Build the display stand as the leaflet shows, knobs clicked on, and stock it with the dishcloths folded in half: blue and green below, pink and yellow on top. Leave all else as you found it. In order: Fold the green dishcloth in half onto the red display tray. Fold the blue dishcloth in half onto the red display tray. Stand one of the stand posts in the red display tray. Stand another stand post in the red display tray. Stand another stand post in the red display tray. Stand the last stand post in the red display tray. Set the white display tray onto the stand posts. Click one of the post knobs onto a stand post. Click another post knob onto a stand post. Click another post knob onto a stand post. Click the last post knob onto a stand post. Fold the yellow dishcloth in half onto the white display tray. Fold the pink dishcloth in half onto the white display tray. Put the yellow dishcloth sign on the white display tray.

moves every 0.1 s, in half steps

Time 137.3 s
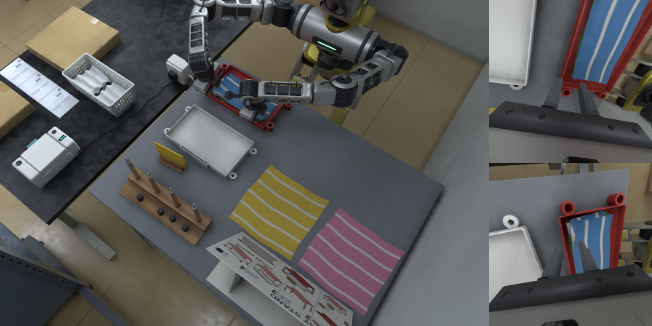C563 R472790474515597522549474583037e463745534 L513790444514597522549474583036e576738433

R490486465479480511500 L507488458478480509500
R492486464479480511505 L507486458478480509505
R492488464479480511500 L507488458480480510500
R493488462480480510500 L508490458481482512503
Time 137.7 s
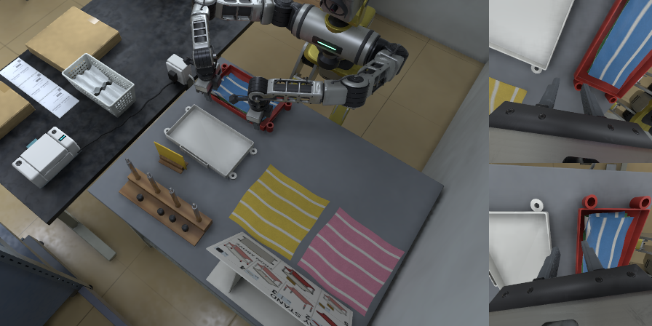C563 R470787466504600507537492593042e463743534 L514787435504600507537492593044e583732429

R494492459483480511500 L507492458484480513500
R498496458486478514500 L505496459486478514500
R501498456491476515500 L505498459491480515500e532484484
R502500454494476516503 L505502459494480518500
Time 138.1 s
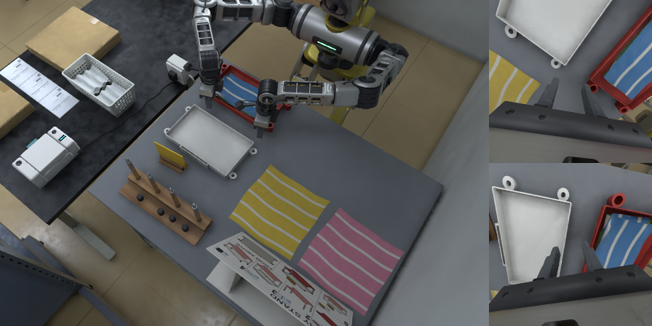C563 R469786456493600498520504598042e464742529 L515786426492600497521504598044e591728425

R504504451494476516500 L503504460494478518500
R505504450494474516500 L503504460496478517500
R504504453494474516500 L501504461497478519500
R505504450494476516500 L503504460495478519500
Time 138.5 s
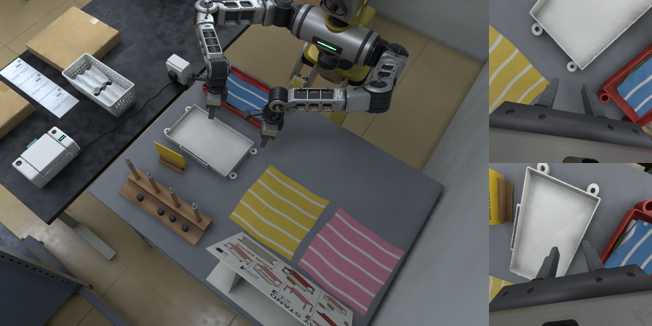C563 R470787445482598491500510600045e465742522 L516787417479597492503509600044e599728420

R505504450494476518500 L502504458494478518500
R505504450494474518500 L502504458494478518500
R505504450494474516500 L503504460495480519500
R505502450494474516500 L505504459497480519500e528496490
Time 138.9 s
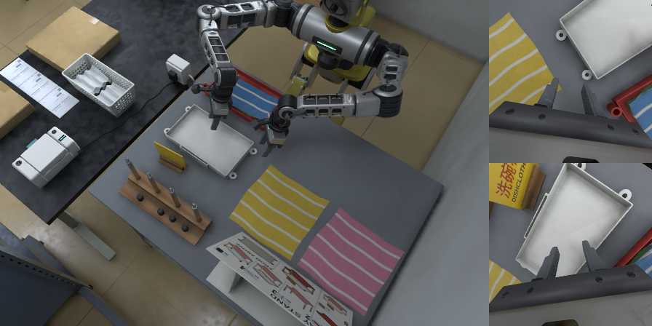C563 R471787436473595483481512598045e468742514 L516788409468594484488512598044e605728417

R505502450494474516500 L504504457496478517500
R505502450494476516500 L504502457494478518500
R507502449494476518500 L505502459495478519500
R507502449494474518500 L505502459495478519500
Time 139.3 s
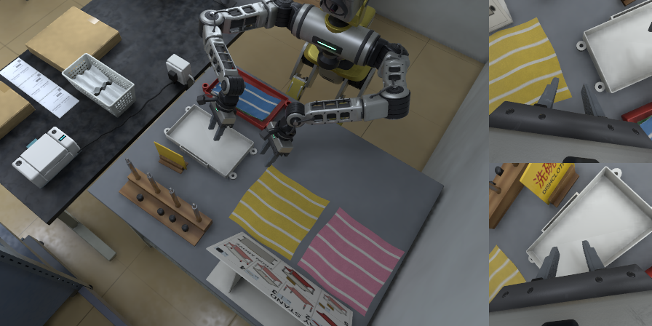C563 R473788423465589472459512590045e471742508 L517789398458587474467512594044e611728415

R507504449494474516500e512498478 L502502458494480518500
R507504449494476516500e513496479 L504504457494478518500
R507500449492476516500 L505504459497478519500
R507500449494474516500 L507502458497478519500
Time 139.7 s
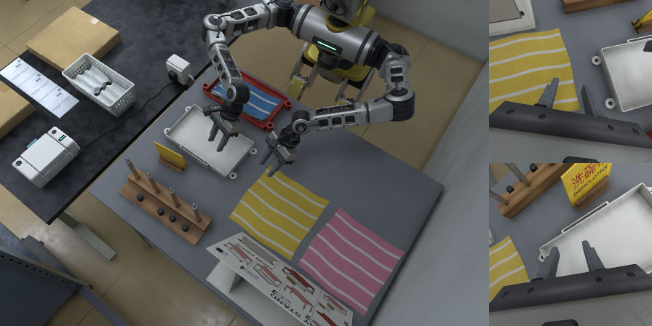C563 R474788411461583460441510580045e474741503 L518789389451579464450509586044e614728414

R508502451494474518500 L507502458494478518500
R510502450494474518500 L504504457494480518500
R509502449494474516500 L506502456494478518500e506504498
R509502449494476516500 L507502458494478518500e506504498
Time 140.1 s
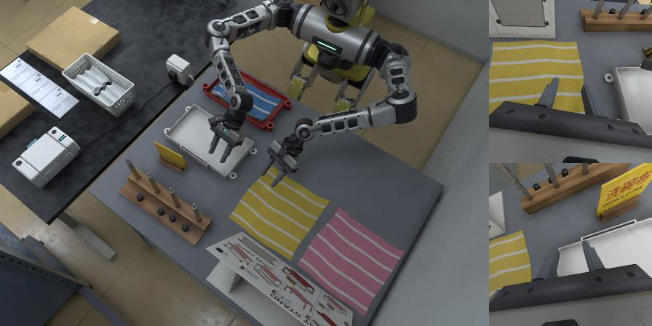C563 R476789400460576449425505566045e477743498 L520790379448571452436505576044e617730413

R508502456493478514500 L504500464496482517500e505508496
R506502463494480511500 L506504467497484514500
R506502474497486508500 L503502477498488510500
R502500484498492505500 L503500486498492505500
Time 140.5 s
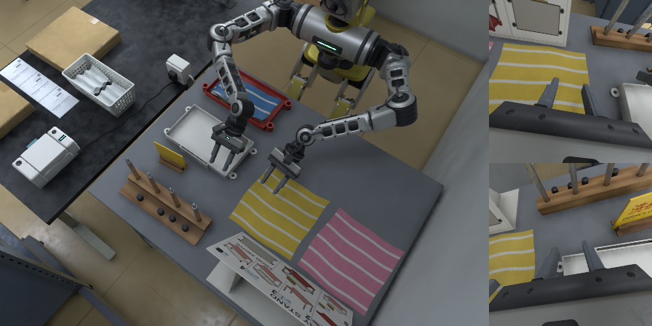C563 R478790393461571442417501556045e479744494 L520790373447565445428500569044e617732412

R501498493 L502500495499496503500
hold
L500500500
hold
L500498500
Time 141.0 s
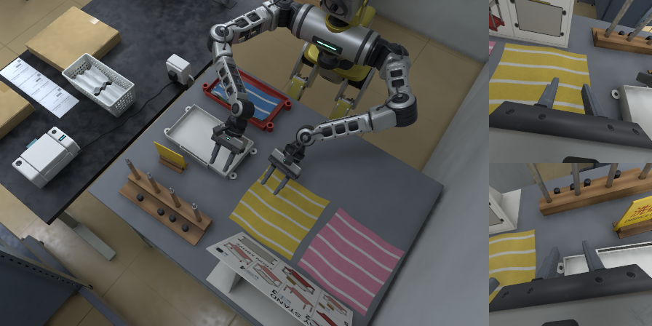C563 R478789392461571441416500555045e479745494 L521790373448564444427500568044e617732412

R500492500e502492499 L500490500e500490500
R500478500e502476499 L500476500e500476500
R500462500e502464499 L500464500e500464500
R500452500e502458499 L500452500e501458502
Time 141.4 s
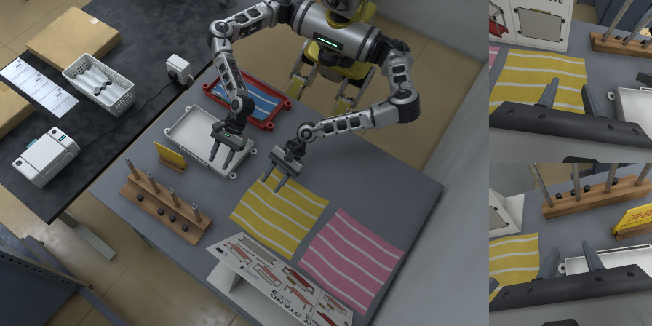C563 R478784392461571441417500555045e480740494 L521785373448564444427500568044e617728412

R500454500e502460499 L500456500e503460501
R500462500e500464500 L500462500e500464500
R500466500e500464500 L500464500e500464500
R500466500e500466500 L500464500e500464500
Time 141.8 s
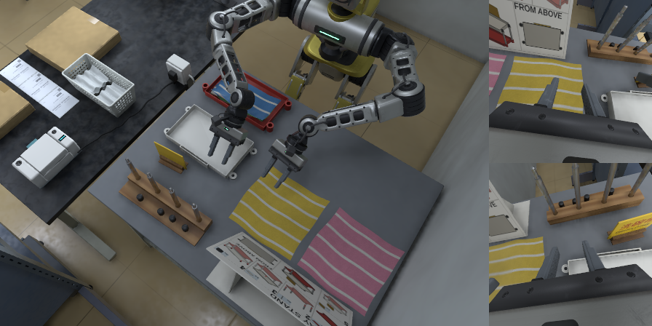C563 R478774392461571441417500555045e480731494 L520775373448564444427500568044e618719412

R500466500e500466500 L500466500e500464500
R500466500e500464500 L500466500e499464498
R500464500e500462500 L500464500e499462498
R500468500e500462500 L500468500e499462498
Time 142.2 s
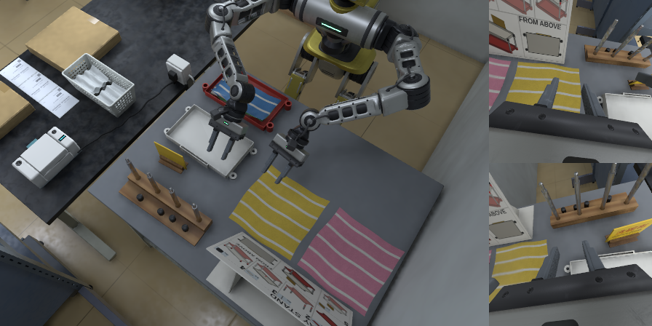C563 R478767392461571441417500555045e480723494 L520768373448564444427500568044e618711412

R500480500e500474500 L500482500e497474499
hold
L500500500
hold
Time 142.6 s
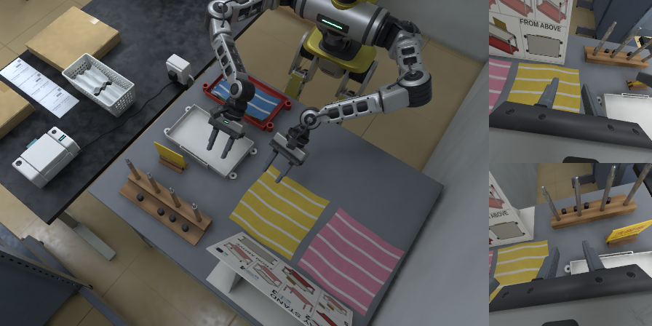C563 R478765392461571441416500555045e480720494 L520766373448565444427500568044e617707412

hold
hold
B502500499
B507500495
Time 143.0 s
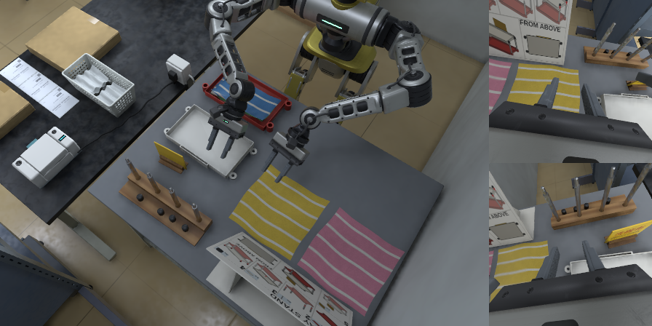C563 R477764392461571441417500555045e479720494 L520765372447564444427500568044e617707412

B511500492
B509500494
hold
B501500500
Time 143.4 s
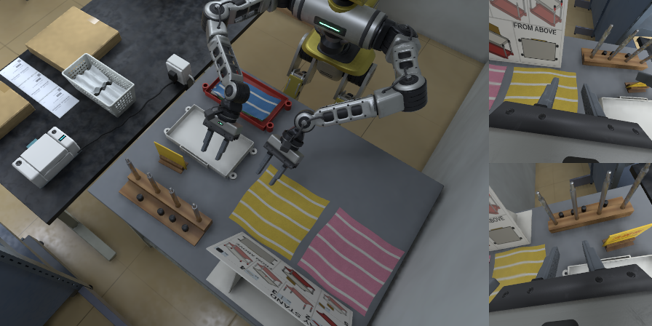C563 R474764391460571442417500556045e477720493 L516765371447564445428500569044e613707409

B501500499
B502500498
B504500498
B505500497
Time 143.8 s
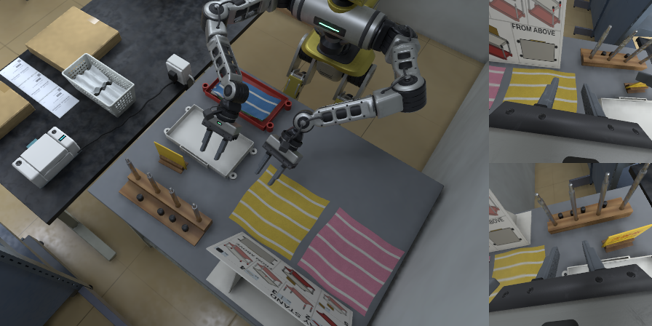C563 R473764391460571442418500557045e476720492 L515765370446564445428500570044e612707408

B506500496
B506500496
B507500496
B508500495
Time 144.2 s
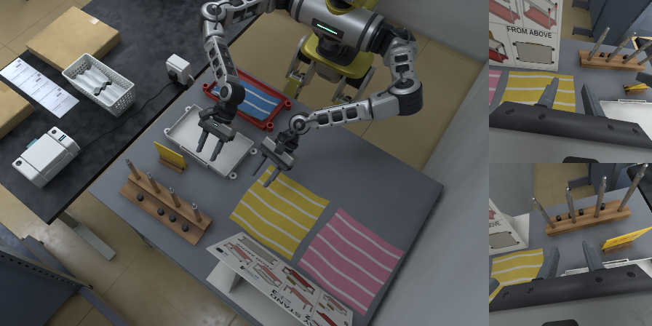C563 R469764390459571442418500558045e475720491 L511765369446564446429500571044e610707405

B508500494
B509500494
B509500494
B510500494
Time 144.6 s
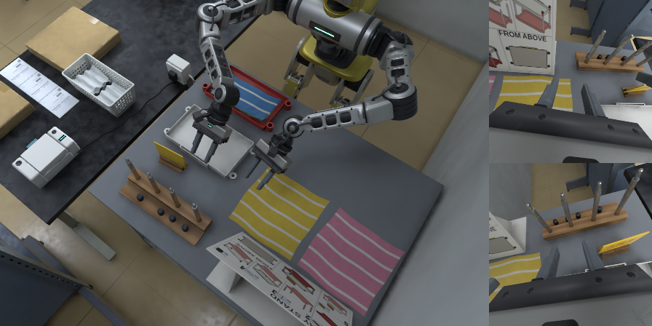C563 R464764388458571443420500560045e472720490 L506765367445564447431500572044e605707401

B510500494
B510500493
B510500493
B510500493
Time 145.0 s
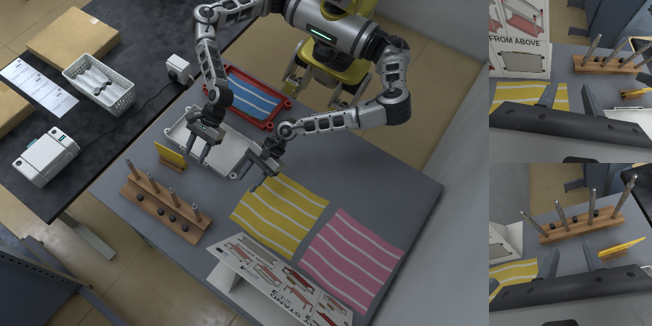C563 R459764387457571444421500561045e469720489 L500765365444564448432500574044e600707397

B511500493
B511500493
B510500493
B510500494
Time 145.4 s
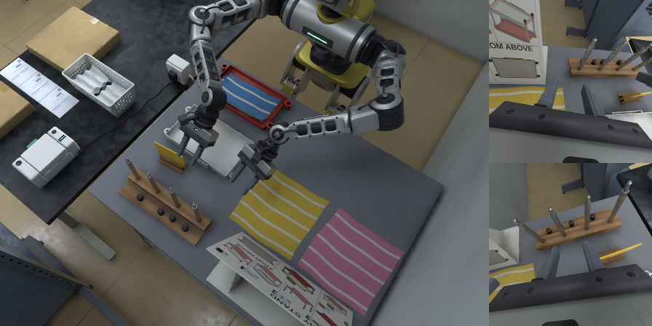C563 R454764386456571445422500563045e466720487 L494765363442564450434500575044e595707393

B510500494
B509499494
B508499494
B508500494
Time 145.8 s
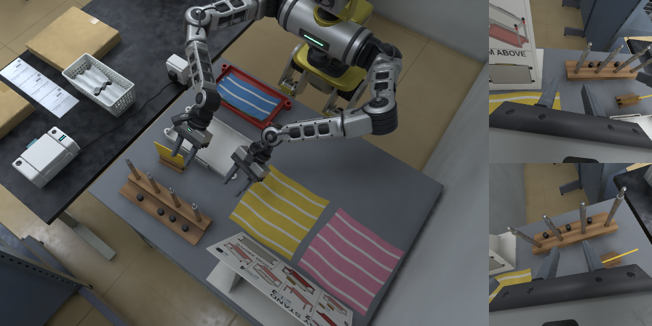C563 R449764386455571446423500564045e463720486 L489765361442564451435500576044e590707390

B508501495
B507500496
B507500496
B506500496
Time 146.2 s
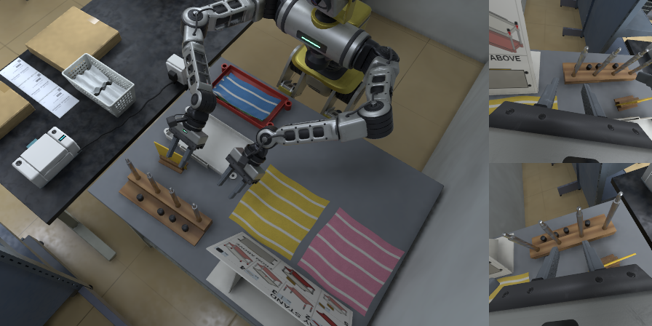C563 R445764385454571446424500565045e460720485 L485765360441564451436500577044e587707387

B505500496
B504500497
hold
B502500499
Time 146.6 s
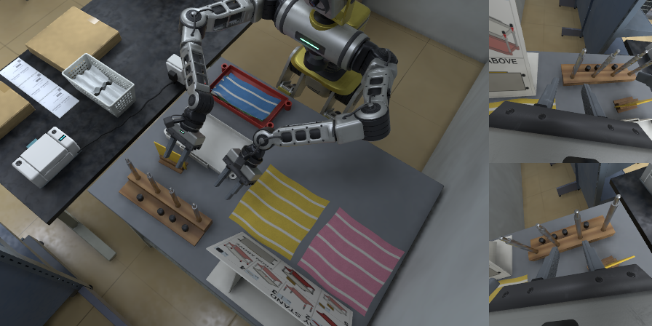C563 R444764384454571447425500566045e459720485 L483765359441564452437500578044e585707385

hold
hold
hold
hold
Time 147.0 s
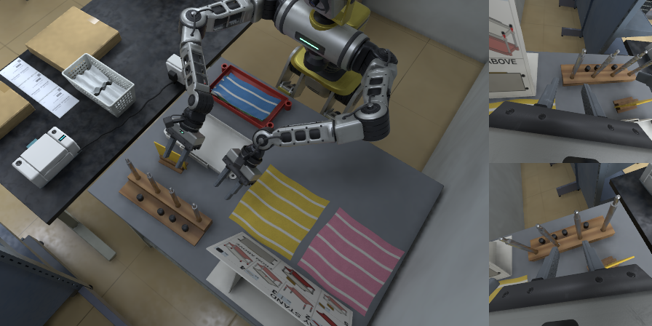C563 R443764384454571447425500566045e459720485 L483765359440564452437500578044e584707385

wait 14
R495502498 L495502498
R490504496 L487504495499502503500
R479508491498496501500 L476508490497504503500
R469510489 L468510485495506504500
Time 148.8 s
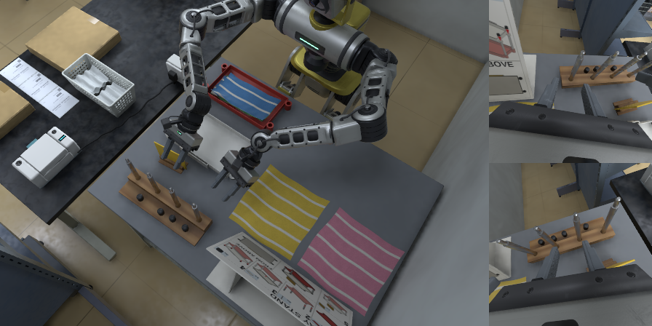C563 R441765383454570446424500565045e459721485 L480766358439563452438500579044e582709385

R460512486499496503500 L460512482496508506500
R460514482497494503500 L457514479496508506500
R463516483 L459514480496508506500
R467518483499496503500 L463514483496506506500
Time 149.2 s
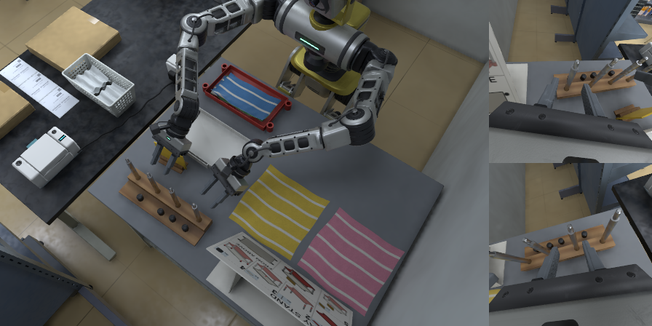C563 R432768380455569444422500563045e460724483 L471769354434559454443500582044e576715386

R475516482 L469516483e470520510
R480520482 L472518484498502501500e469516513
R482520482 L476518484e470518512
R483522481 L479518485
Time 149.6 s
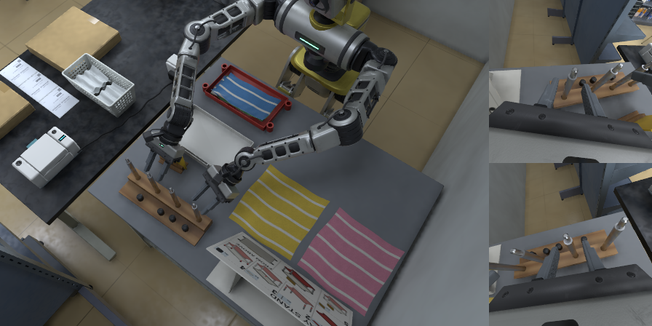C563 R427773376455568443421500562045e463728478 L464773350432557455445500583044e569719389

R486522482 L479518485
R486520482 L479516485
R489518483 L482516488
R489516485 L485512489
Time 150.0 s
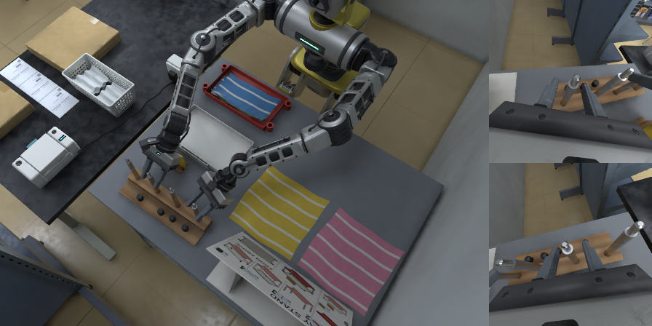C563 R424777372455568443421500562045e467732473 L460777347432558455444500583044e564725391

R492512490 L488510492
R496506495 L493506494
hold
hold
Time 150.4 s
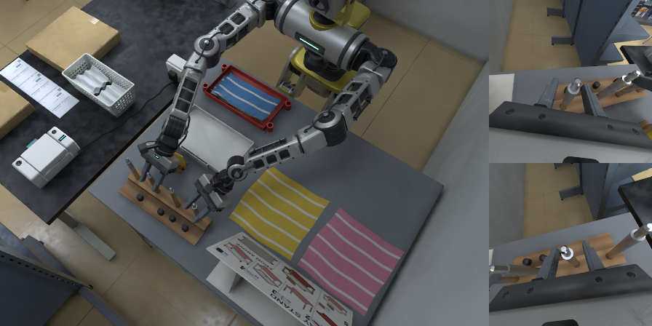C563 R423779370455568443421500562045e470734470 L458778346432558455445500583044e561727393

R499500498
L499500498
hold
hold
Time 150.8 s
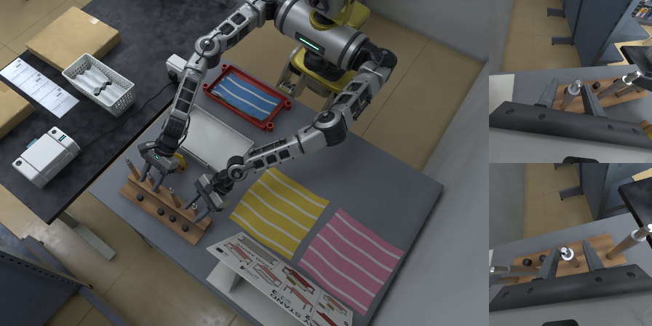C563 R423779370455568443421500562045e470734470 L458778345432557454444500583044e561728393

R501500502500500500460 L501500502500500500460
R500500500500500500460 L500500500500500500460
R498500501500500500470 L501500497500500500470
L500500500
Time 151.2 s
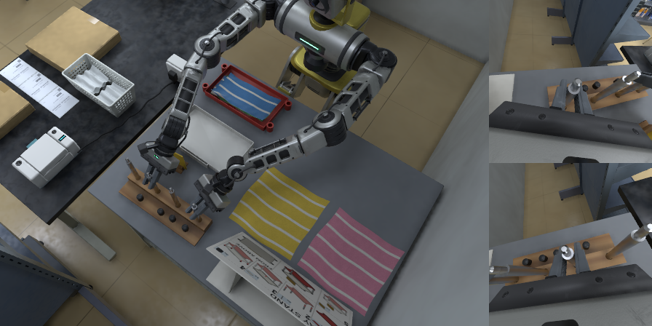C563 R423779370455568443421500562015e470734470 L458778345432557455445500583015e561728393

hold
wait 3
R500496500 L500496500
R500492500 L500492500
R500484500 L500484500
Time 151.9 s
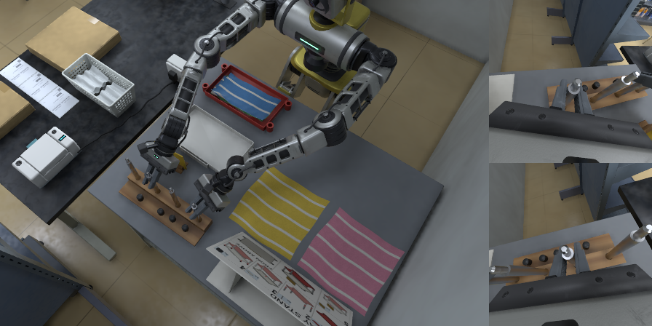C563 R423779370455568443421500562015e470734470 L458778346432558455445500583015e561727393

R500480500 L500478500
R500474500 L500474500
R500470500 L500472500500498500500
R501466502 L501468502
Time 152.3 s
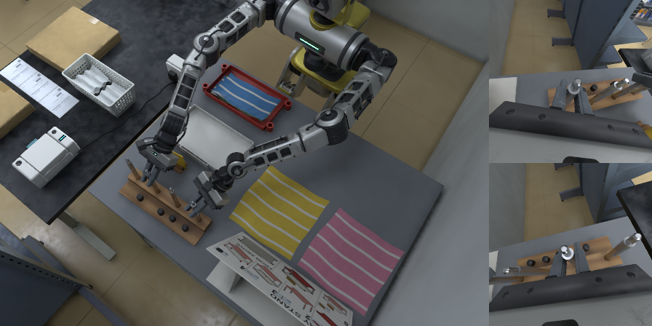C563 R423773370455568443421500562015e470731470 L458772345432558454444500583015e562725392

R502466504 L502466504
R502460506497500499500 L504462505e506470500
R502456510 L508456508
R504450516500500500500 L509450511
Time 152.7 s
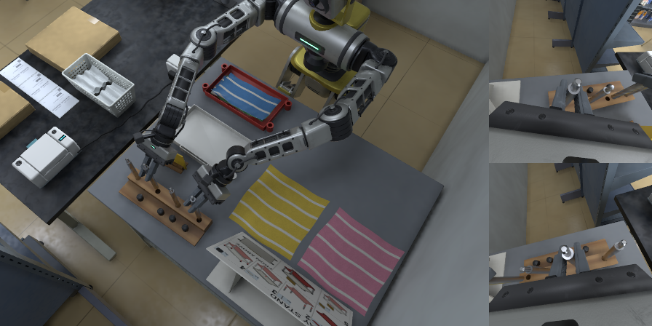C563 R423765372455568442421501562015e467726473 L459764347432557454444500583015e564718392

R506446519 L512450514
R506448526 L512450519
R503454533 L514454522
R499464546 L516466532
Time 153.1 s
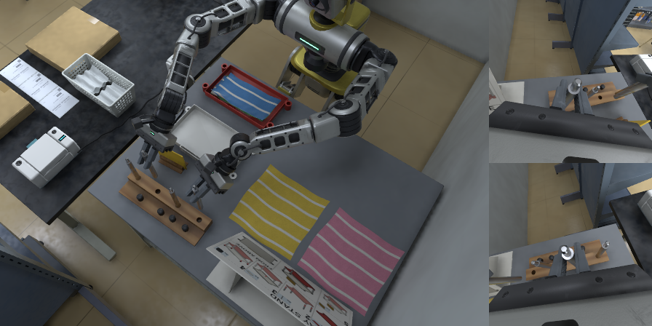C563 R424753377455568442421500562015e462719480 L462753351432557454444500583015e569711391

R500476556 L521478539e525462498
R497486571 L522488547e524464501
R495494578 L521494552e524470501
R495500582 L522498554e522476500
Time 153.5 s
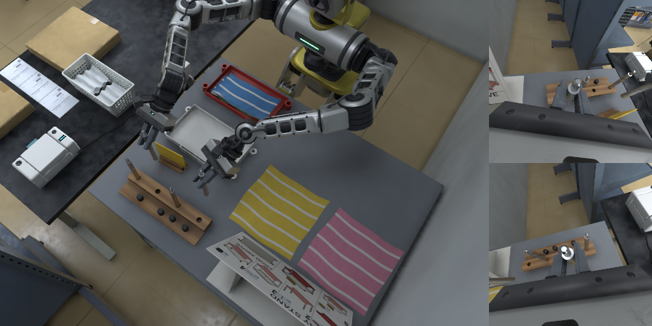C563 R424750392455568442421500562015e454716496 L466750361432557454444500583015e574703391

R495500582 L525498555e522478500
R493500583 L525500555e520480501
R494502585 L523502555e516482502
R496502584 L523502555e514484503
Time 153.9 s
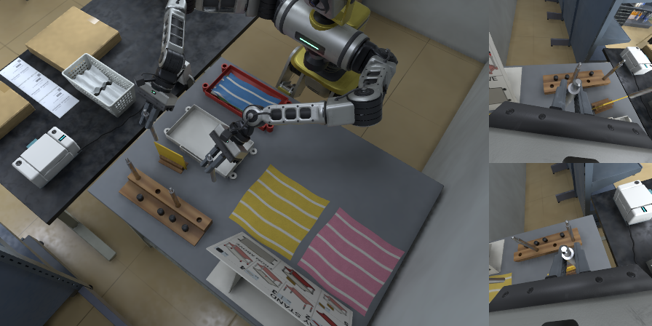C563 R423750411455568442421500562015e449716515 L472750373432557454444500583015e578699391

R497504581 L526504557e512488502
R502512577 L527508556e511490500
R505518576 L530516557e509492501
R513526573 L534524557e506496500
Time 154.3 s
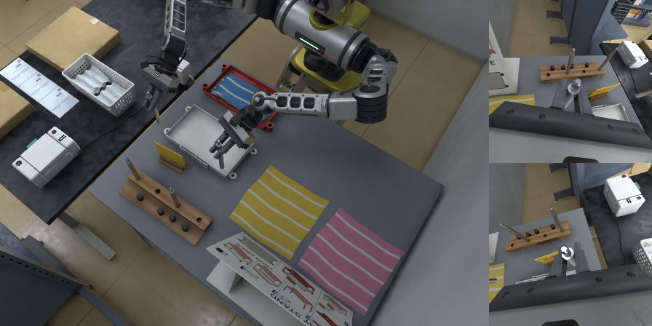C563 R423751426455568442421500562015e448719533 L477751384432557454444500583015e581697391

R518534569 L539532557e504502498
R521540567 L541538557e498508496
R524542564 L541540557e494510496
R524538557 L536536555e489508500
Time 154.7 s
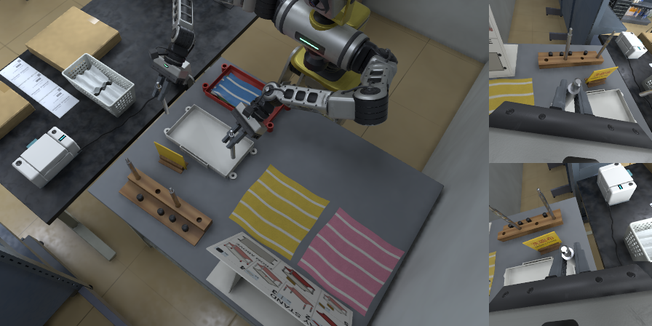C563 R428760444455568442421500562015e451724548 L487759399432557454444500583015e581698390

R520534548 L530534546e487508501
R512524534 L521524530
R508514520 L514514518
R504506509
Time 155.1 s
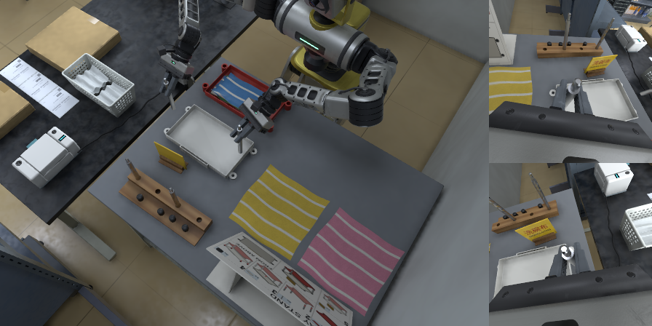C563 R431765451455568442421500562015e454727556 L492765406432557454444500583015e578699391

L502502504
R500500500
hold
B499500500
B492500500
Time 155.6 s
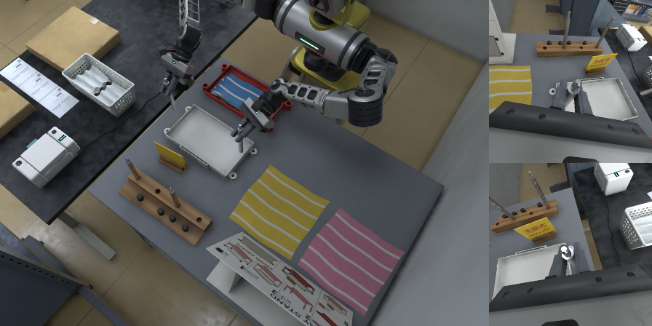C563 R431766452455568442421500562015e454727556 L492765407432557454444500583015e578700391

B478500500
L503496501 B463500500
B452500500
B446500501
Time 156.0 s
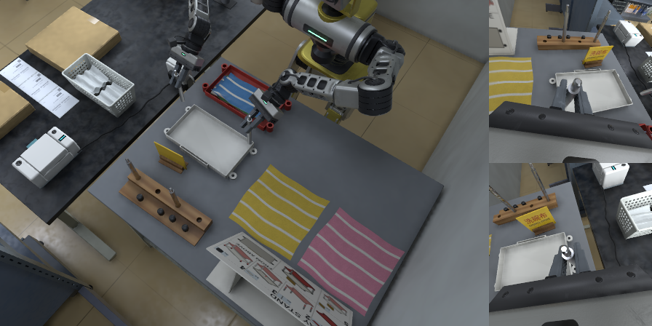C563 R440766463455568442421500562015e464727567 L502765417432557454444500583015e588700402

B445500501
B448500500
B456500500
B469500500
